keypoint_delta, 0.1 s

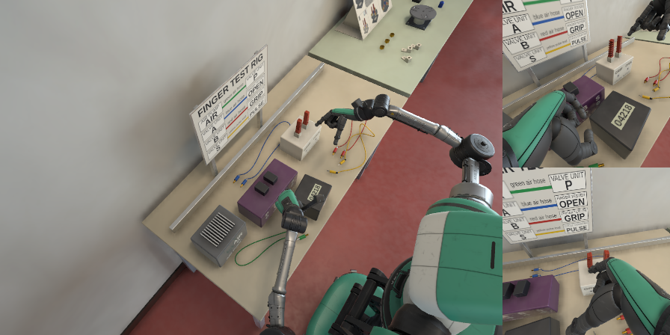R 248 940 743, -50 78 -38, -47 13 88, 72, tips 15 -12 123, 16 105 124, 6 44 74, -10 40 67, -22 39 60. L 125 1025 489, 40 88 25, 50 1 -86, 11, tips 18 -28 107, 18 -65 108, 6 -43 74, -10 -40 66, -22 -39 60. Base. Camera 1185, -4 85 53, 100 5 0

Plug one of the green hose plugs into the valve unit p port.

R500500499497500505502499497t500500500i500500500m500500500r500500500l501500500 L497523468498503492495503501t500500500i500500500m500500500r500500500l500500500 B500500500
